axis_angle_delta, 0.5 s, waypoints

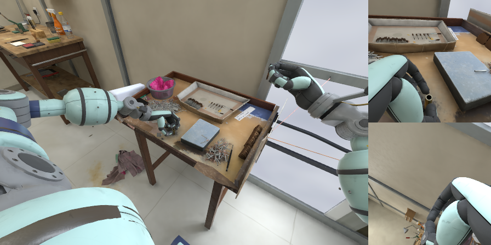R 564 124 335, -35 92 20, 94 34 6, 0, tips 18 38 106, 19 51 108, 6 44 64, -10 42 57. L 494 386 10, 0 -63 -78, -100 0 0, 9, tips 18 -30 107, 18 -64 108, 7 -43 74, -10 -40 66. Camera 115 50 519, 59 45 -67, 60 -80 -1

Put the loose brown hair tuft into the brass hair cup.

right position: 0.0 0.0 0.0; thumb: 0.0 0.3 -0.2; index: 0.1 -0.4 -0.3; middle: 0.0 0.0 0.0; ring: 0.0 -0.1 0.0
left position: 0.0 0.0 -0.4; gripper: 1.0; thumb: 0.0 0.0 0.0; index: 0.0 0.0 0.0; middle: 0.0 0.0 0.0; ring: 0.0 0.0 0.0
